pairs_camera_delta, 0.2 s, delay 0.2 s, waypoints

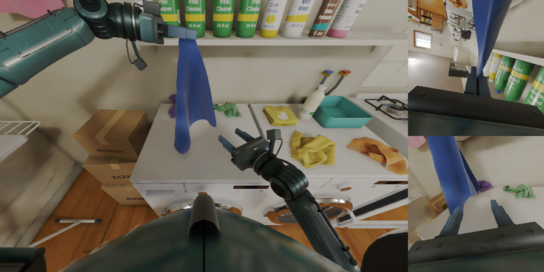R 89 -1 458, -50 -51 70, 86 -35 36, 60. L -32 -267 357, 95 -5 30, -25 -68 69, 2. Base. Head 0 45. Camera 1357, 0 -71 -71

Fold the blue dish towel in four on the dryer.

R: position x=+0 y=+0 z=+0 rotation rx=-0.1 ry=-0.6 rz=-0.6 | L: position x=+1 y=+1 z=+1 rotation rx=+0.0 ry=+0.0 rz=+0.1 grip=-2 | base forward=+0 left=+0 turn_left=+0.0
